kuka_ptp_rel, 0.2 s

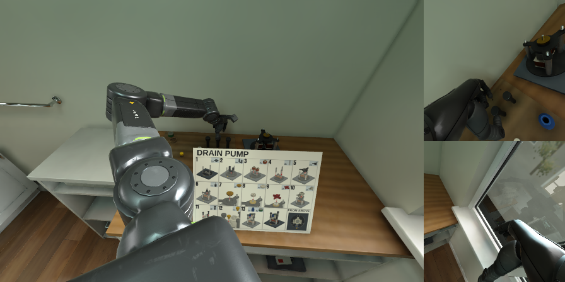R joints 107 49 -65 108 -100 103 -125, 442 -211 1308, 0 0 -100, 100 0 0, 96, tips 15 -12 123, 21 106 124, 4 106 125, -13 107 122, -28 104 102. L joints 84 97 -107 89 62 -38 52, 352 664 948, 1 -3 -100, -75 -66 1, 26, tips 16 -19 107, 16 -75 107, 6 -43 74, -10 -40 66, -21 -40 59. Torso joints 384. Base. Head 65 41. Camera 26 79 1485, 32 69 -65, 91 -42 0

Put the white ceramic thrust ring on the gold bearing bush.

R: PTP_REL {A1 -0.90, A2 0.05, A3 0.58, A4 0.41, A5 -0.48, A6 0.10, A7 0.10}
L: PTP_REL {A1 4.69, A2 3.43, A3 -5.97, A4 1.87, A5 -6.32, A6 -2.67, A7 8.95}
L: GRIP(26.1)
SET_torso({t1 3.3})
